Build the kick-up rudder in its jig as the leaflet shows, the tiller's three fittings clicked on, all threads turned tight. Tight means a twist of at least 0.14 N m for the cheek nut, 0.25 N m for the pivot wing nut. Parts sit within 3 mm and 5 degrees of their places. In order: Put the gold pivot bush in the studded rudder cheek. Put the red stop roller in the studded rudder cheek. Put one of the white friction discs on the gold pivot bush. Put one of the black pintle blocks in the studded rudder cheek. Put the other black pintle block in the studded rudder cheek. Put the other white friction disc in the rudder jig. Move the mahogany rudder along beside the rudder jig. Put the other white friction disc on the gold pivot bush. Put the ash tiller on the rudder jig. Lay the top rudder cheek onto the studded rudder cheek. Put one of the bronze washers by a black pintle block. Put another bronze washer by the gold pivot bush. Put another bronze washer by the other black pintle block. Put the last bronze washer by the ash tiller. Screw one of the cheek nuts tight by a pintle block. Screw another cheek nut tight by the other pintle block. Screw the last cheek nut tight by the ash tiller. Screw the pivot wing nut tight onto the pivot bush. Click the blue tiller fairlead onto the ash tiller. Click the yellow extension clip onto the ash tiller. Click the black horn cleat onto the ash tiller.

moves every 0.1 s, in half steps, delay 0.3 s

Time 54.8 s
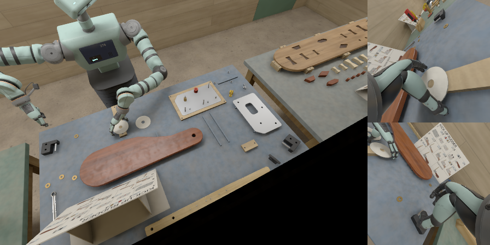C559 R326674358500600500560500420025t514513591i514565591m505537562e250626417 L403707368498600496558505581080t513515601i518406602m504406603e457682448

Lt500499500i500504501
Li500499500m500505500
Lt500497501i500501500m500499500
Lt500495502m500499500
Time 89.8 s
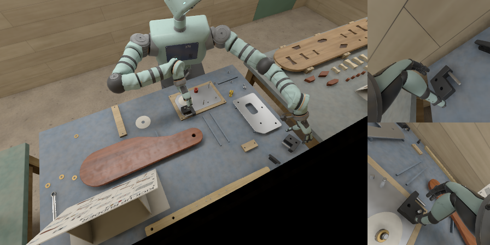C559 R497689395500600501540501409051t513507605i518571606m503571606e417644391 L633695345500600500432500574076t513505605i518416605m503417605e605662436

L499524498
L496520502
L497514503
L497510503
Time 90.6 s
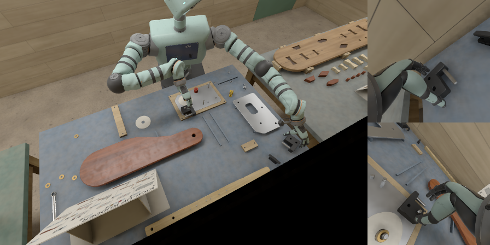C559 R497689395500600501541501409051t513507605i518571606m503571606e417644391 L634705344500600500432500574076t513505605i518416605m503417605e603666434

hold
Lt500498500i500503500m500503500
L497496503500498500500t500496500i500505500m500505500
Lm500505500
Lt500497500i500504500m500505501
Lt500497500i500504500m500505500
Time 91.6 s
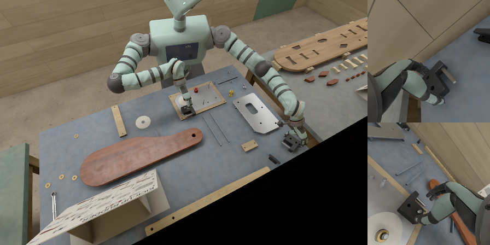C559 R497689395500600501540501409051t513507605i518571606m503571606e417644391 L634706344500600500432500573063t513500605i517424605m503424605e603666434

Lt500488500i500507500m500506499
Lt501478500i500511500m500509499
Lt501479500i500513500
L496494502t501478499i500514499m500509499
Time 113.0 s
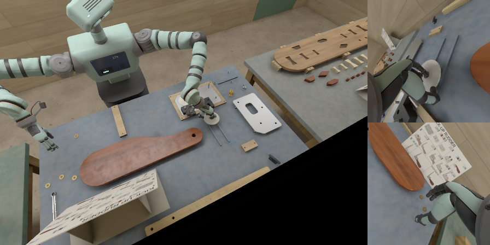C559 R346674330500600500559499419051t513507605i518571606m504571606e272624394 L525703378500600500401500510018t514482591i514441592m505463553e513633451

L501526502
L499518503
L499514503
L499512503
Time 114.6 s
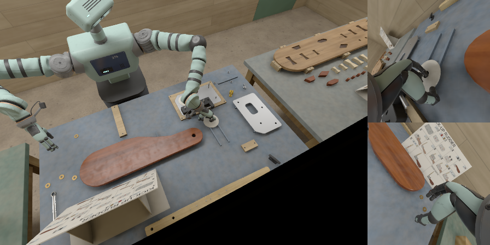C559 R346674330500600500559499419051t513507605i518571606m504571606e272624393 L525711378500600500401500510019t514483590i514439591m505463553e513637449

L501498502
L501488502
L501476502i500498501
L499462503i499500500m500501503
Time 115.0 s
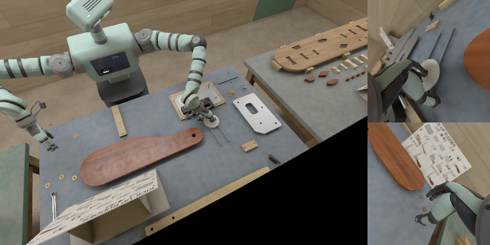C559 R346674330500600500559499419051t513507605i518571606m504571606e272624394 L525711378500600500401500510025t514487590i514435591m505463553e513637449

L499454503m500501506
L499454503m500501506
L499460503i500501499m500500505
L501474502m500500504
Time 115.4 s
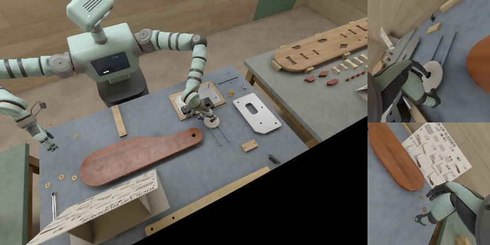C559 R346674330500600500559499419051t513507605i518571606m504571606e272624394 L525704378500600500401500510025t513487590i513434592m505464555e513634451

L501490502i500501500
Lm500500502
hold
hold
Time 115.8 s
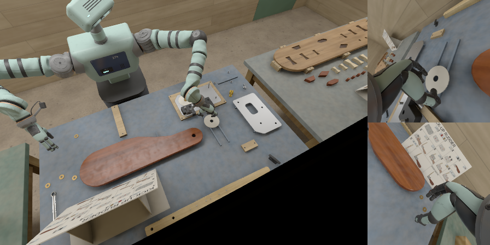C559 R346674330500600500559499419051t513507605i518571606m504571606e272624394 L525699378500600500401500510025t513487590i513435591m505464561e513632452

Lt500503504i500494502m500499504
Lt500514510i500479505m499489521
Lt500527510i502464502m498461535
Lt500537499i504465496m498434526
Lt499532490i505477494m499435509
Lt498520488i503487494m500457494
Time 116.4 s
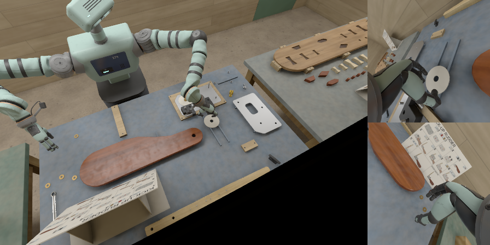C559 R346674330500600500559499419051t513507605i518571606m504571606e272624394 L525699378500600500401500510040t514494597i513423596m504460574e513632452

Lt499508492
Lt500503497
hold
Rt513505501i500508499m500503500
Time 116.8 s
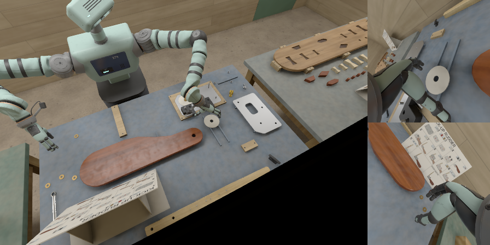C559 R346674330500600500559499419051t513507605i518571606m504571606e272624394 L525699378500600500401500510080t513529591i517392590m503392593e513632452

Rt536526495i502526494m500513501
Rt546546481i503537486m500534497
Rt533561466i504536481m500548486
Rt504559461i503525482m500539483
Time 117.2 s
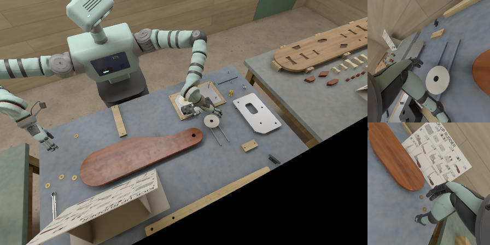C559 R346674330500600500559499419052t519509605i518575605m503573606e272624394 L525699378500600500401500510080t513531589i517390589m504389591e513632452

Rt489541472i502513489m500521487
Rt490520485i501504496m500511490
Rt495506496i500494505m500503497
Rt500499501i498475511m500486508
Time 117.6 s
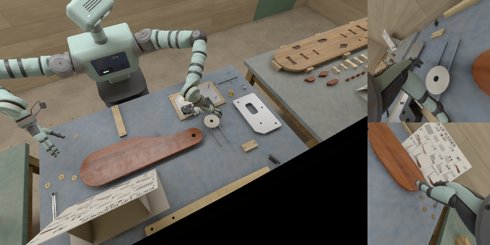C559 R346674330500600500559499419032t560573571i522616586m503621594e272624394 L525699378500600500401500510080t513531589i517390589m504389591e513632452

Rt501497503i497459508m501462512
Rt500497504i498460500m501451505
Rt502496503i499473493m501461496
Rt502498502
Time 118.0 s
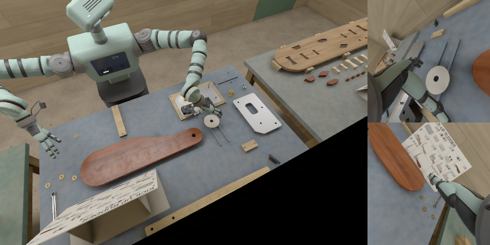C559 R346674330500600500559499419013t552584563i521603593m503618595e272624394 L525699378500600500401500510080t513531589i517390589m504389591e513632452

Rm500492496
hold
R503500501501504502500 L498494501500502500500
R513508490502524505500t500499500 L488478492500514500500
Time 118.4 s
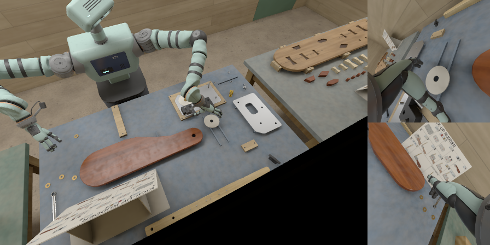C559 R346674330500600500559499419000t554581567i520568588m504572594e272624394 L525699378500600500401500510080t513531589i517390589m504389591e513632452

R524516476501546508500 L471464480500528500500e496482500
R532520468501556511500 L450468463500540500500
R533520465501558511500 L433482449500548500500
R533520465501558513500 L426492444500552500500
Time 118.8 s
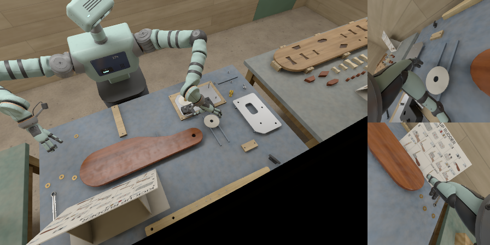C559 R348675329498600501548502412000t554581567i520568588m504570594e275629386 L523696377500600500402500518080t513531589i517390589m504389591e512630452

R533520467503556512500 L423494443500552500500
R532520470503556512500t499501500 L421496442498552501500
R532520470505558511500 L421498443498554501500
R532520468507558510500 L422498445498552501500
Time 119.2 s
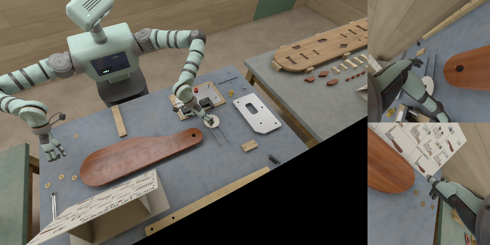C559 R355681321491599507505507400000t555580567i520568588m504570594e289639369 L509693365501600500415500552080t513531589i517390589m504389591e510631446

R532520468506556508500 L427498445498550501500
R532520468506556508500 L440504455498542501500
R529520467507556506500 L455512470498532501500
R529520467509556505500 L476508487498518501500
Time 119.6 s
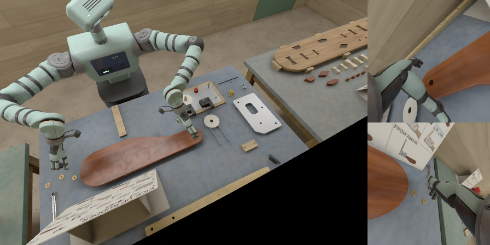C559 R362686314489598517462511408000t554581567i520568588m504570594e309640358 L492693352501600500442500581080t513531589i517390589m504389591e507634438

R528520470510556502500
R526524475508556503500 L499498503
R520526480507550501500
R510516489504530500500
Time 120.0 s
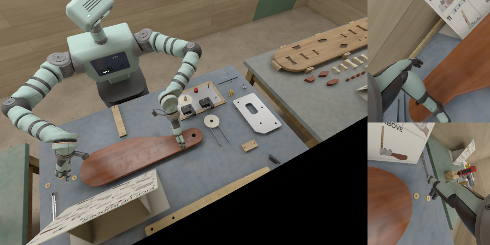C559 R369692305496595530423516438000t554581567i520568588m504570594e329640353 L484695345501600500459501591080t513531589i517390589m504389591e505637435

R502504499500510500500
hold
hold
hold
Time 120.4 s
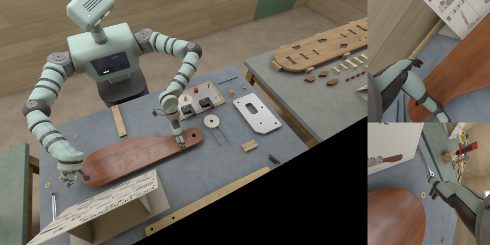C559 R372696302503594534410517459000t554581567i520568588m504570594e342642353 L484695345500600499459501591080t513531589i517390589m504389591e505637435

hold
hold
hold
hold
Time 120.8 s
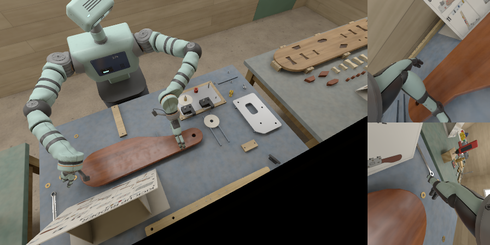C559 R372696302503594533410517459000t554581567i520568588m504570594e342642353 L484695345500600499459501591080t513531589i517390589m504389591e505637435

R498496505500502500500
L498496501
hold
hold
hold
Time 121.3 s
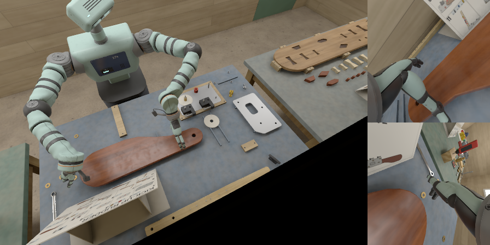C559 R372696302503594533410517460000t554581567i520568588m504570594e342642353 L484695345500600499459501591080t513531589i517390589m504389591e505637435

R503512501 L499508503501500502500
R504528498499498498500 L498518501e497510493
R504534498 L500522500e495510489
R500532500 L500520500
R499526503 L499518503
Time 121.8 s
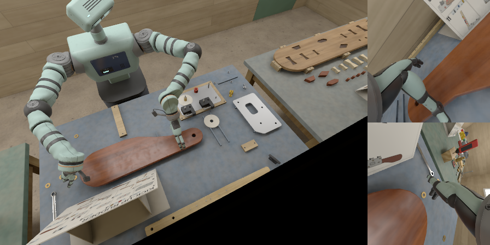C559 R373699302503594533410518459000t554581567i520568588m504570594e343645353 L484697345500600500459500591080t513531589i517390589m504389591e505638434

R500518504 L499514503
R498514505 L499510503
R497512503 L499510503
R499512503 L499508503
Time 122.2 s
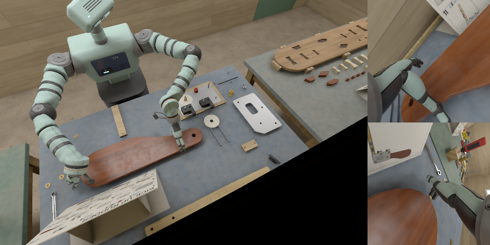C559 R373706301503594533410518459000t554581567i520568588m504570594e344649353 L484701345500600500459500591080t513531589i517390589m504389591e505640433

R499510503 L498508501
R500510504 L498508501
R498510505 L497506503
R497506503
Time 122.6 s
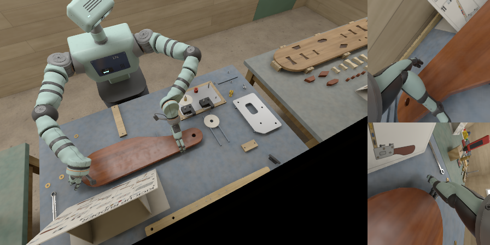C559 R373710301503594533410518459000t554581567i520568588m504570594e344651353 L484705345500600500459500591080t513531589i517390589m504389591e505641433

L499498503
hold
Rm500501501
Lt500498502i500503503m500503503
